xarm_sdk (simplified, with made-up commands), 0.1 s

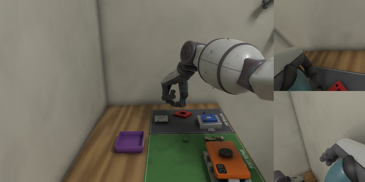R 679 -157 399, 25 73 -63, 96 -10 26, 119, tips 21 -14 152, 30 130 154, 6 130 155. L 969 144 43, 3 1 -100, -99 13 -3, 1, tips 24 -42 133, 27 -72 136, 9 -55 82. Camera 402 949 397, 66 -70 -28, -74 -67 -6
right.set_servo_cartesian([678.8, -156.8, 399.3, 157.5, -46.7, 100.8])
right.set_gripper_position(850)
right.move_thumb(21.3, -13.5, 151.9)
right.move_index(30.0, 129.5, 153.6)
right.move_middle(5.7, 130.2, 154.5)
left.set_servo_cartesian([968.9, 143.9, 43.0, -178.3, 0.7, -97.4])
left.set_gripper_position(5)
left.move_thumb(23.9, -41.9, 133.3)
left.move_index(26.9, -71.6, 135.9)
left.move_middle(8.9, -54.5, 81.8)

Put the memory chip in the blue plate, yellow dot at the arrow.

right.set_servo_cartesian([679.0, -157.2, 399.4, 157.5, -46.6, 100.8])
left.set_servo_cartesian([941.9, 142.8, 43.0, -178.7, 0.4, -88.5])
left.set_gripper_position(0)
left.move_thumb(24.4, -45.9, 131.4)
left.move_index(27.9, -68.5, 134.0)
left.move_middle(8.9, -54.6, 81.7)
